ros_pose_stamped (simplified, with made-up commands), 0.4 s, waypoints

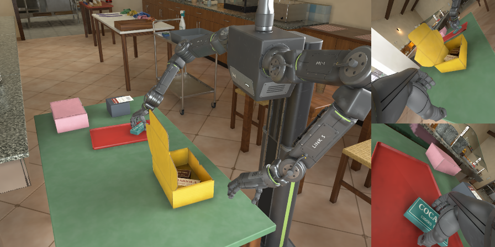R 472 -425 22, 0 0 -100, 72 -69 0, 64, tips 13 1 105, 18 78 106, 3 77 105, -10 77 102, -23 75 91. L 276 369 153, 13 -11 -99, -74 64 -17, 52, tips 13 -7 105, 18 -72 105, 3 -72 105, -10 -73 102, -23 -75 92. Base. Camera 665 1037 796, -26 -85 -46, -96 29 0
right_pose: {position: {x: 0.4722, y: -0.4253, z: 0.0216}, orientation: {x: 0.920, y: 0.392, z: 0.001, w: 0.001}}
right_gripper: {position: 0.0644}
right_thumb: {thumb_x: 0.0127, thumb_y: 0.0007, thumb_z: 0.1048}
right_index: {index_x: 0.0179, index_y: 0.0782, index_z: 0.1058}
right_middle: {middle_x: 0.0031, middle_y: 0.0773, middle_z: 0.1053}
right_ring: {ring_x: -0.0104, ring_y: 0.0774, ring_z: 0.1022}
right_little: {little_x: -0.0235, little_y: 0.0754, little_z: 0.0912}
left_pose: {position: {x: 0.2760, y: 0.3687, z: 0.1527}, orientation: {x: -0.414, y: 0.906, z: -0.078, w: 0.037}}
left_gripper: {position: 0.0523}
left_thumb: {thumb_x: 0.0125, thumb_y: -0.0067, thumb_z: 0.1045}
left_index: {index_x: 0.0179, index_y: -0.0716, index_z: 0.1055}
left_middle: {middle_x: 0.0030, middle_y: -0.0716, middle_z: 0.1053}
left_ring: {ring_x: -0.0100, ring_y: -0.0727, ring_z: 0.1019}
left_little: {little_x: -0.0234, little_y: -0.0746, little_z: 0.0915}
base: {forward: 0.0000, left: 0.0000, turn_left: 0.000}

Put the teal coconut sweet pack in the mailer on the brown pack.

right_pose: {position: {x: 0.4723, y: -0.4254, z: 0.0217}, orientation: {x: 0.920, y: 0.392, z: 0.001, w: 0.001}}
right_gripper: {position: 0.0522}
right_thumb: {thumb_x: 0.0128, thumb_y: 0.0071, thumb_z: 0.1048}
right_index: {index_x: 0.0179, index_y: 0.0740, index_z: 0.1058}
right_middle: {middle_x: 0.0031, middle_y: 0.0690, middle_z: 0.1053}
right_ring: {ring_x: -0.0104, ring_y: 0.0691, ring_z: 0.1022}
right_little: {little_x: -0.0234, little_y: 0.0659, little_z: 0.0921}
left_pose: {position: {x: 0.2759, y: 0.3686, z: 0.1527}, orientation: {x: -0.414, y: 0.906, z: -0.078, w: 0.037}}
left_gripper: {position: 0.0525}
left_thumb: {thumb_x: 0.0126, thumb_y: -0.0074, thumb_z: 0.1045}
left_index: {index_x: 0.0179, index_y: -0.0717, index_z: 0.1055}
left_middle: {middle_x: 0.0031, middle_y: -0.0709, middle_z: 0.1054}
left_ring: {ring_x: -0.0109, ring_y: -0.0721, ring_z: 0.1019}
left_little: {little_x: -0.0233, little_y: -0.0746, little_z: 0.0915}
